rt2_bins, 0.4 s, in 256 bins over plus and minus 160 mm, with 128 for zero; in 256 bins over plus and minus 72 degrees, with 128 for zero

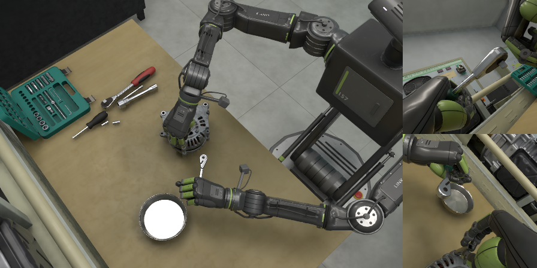R 546 -284 901, 1 0 -100, 95 32 1, 2, tips 14 38 123, 24 55 125, 6 55 124, -10 41 57, -21 41 52. L 663 -165 905, 63 -63 -46, -30 35 -89, 0, tips 24 -67 106, 21 -45 62, 6 -40 64, -10 -39 62, -18 -34 50. Camera 855 180 1968, -30 -37 -88, -76 65 -1

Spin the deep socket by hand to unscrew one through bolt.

0 130 126 127 126 129 197 255 128 128 128 128 129 128 128 128 128 127 129 128 128 128 128 128 128 128 128 128 128 255 128 128 128 128 128 128 128 128 128 128 128 128 128 128 128
